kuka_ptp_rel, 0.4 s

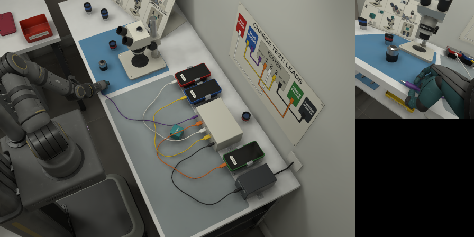R joints -101 65 -32 117 27 -24 73, 289 379 -2, 2 44 -90, 100 1 3, 9, tips 14 24 90, 15 55 92, 5 36 62. Torso joints 585. Base. Camera 219 -595 1300, 22 45 -87, 90 -43 0

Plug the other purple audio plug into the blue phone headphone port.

PTP_REL {A1 0.01, A2 0.03, A3 -0.01, A4 -0.10, A5 0.03, A6 0.09, A7 -0.06}
GRIP(2.5)
SET_thumb({thumb_x 0.1, thumb_y 4.4, thumb_z 0.5})
SET_index({index_x 0.0, index_y -5.4, index_z 0.0})
